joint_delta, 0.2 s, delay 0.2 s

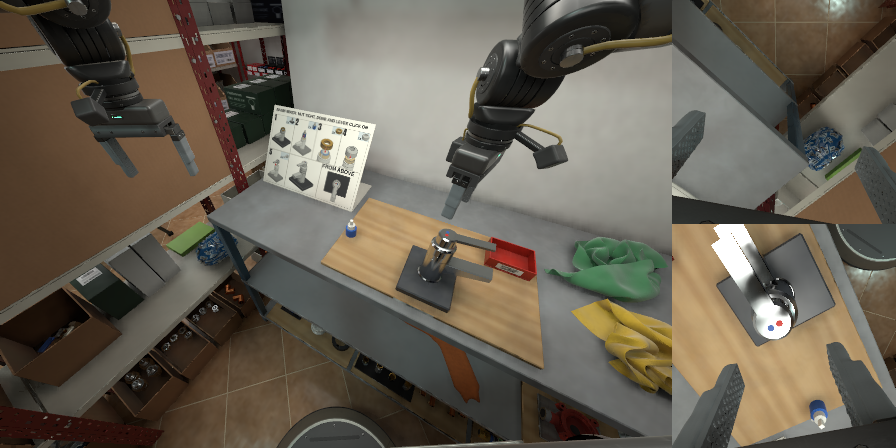R joints 143 30 -125 113 -68 39 124, 462 -250 269, -1 0 -100, -68 73 1, 61. L joints 139 29 -129 85 -84 42 134, 542 327 309, 0 0 -100, 0 100 0, 110. Torso joints 722. Base. Camera 133 -4 542, 72 -3 -70, -4 -100 0

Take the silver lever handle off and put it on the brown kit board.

R472514484524518453366500 B500500500
